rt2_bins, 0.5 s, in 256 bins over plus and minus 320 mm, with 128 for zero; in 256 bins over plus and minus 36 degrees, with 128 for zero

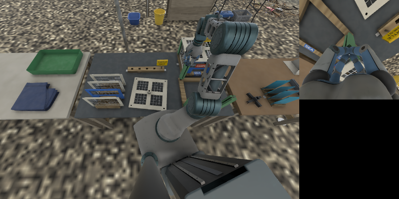R 453 -344 966, 0 0 -100, 94 -33 0, 3, tips 0 -9 157, 10 0 156, 0 13 157, -12 0 157. Base. Camera -2 142 1534, 41 -15 -90, -34 -94 0

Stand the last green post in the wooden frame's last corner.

0 127 129 125 124 128 128 255 128 128 127 128 128 129 128 128 128 128 128 128 128 128 128
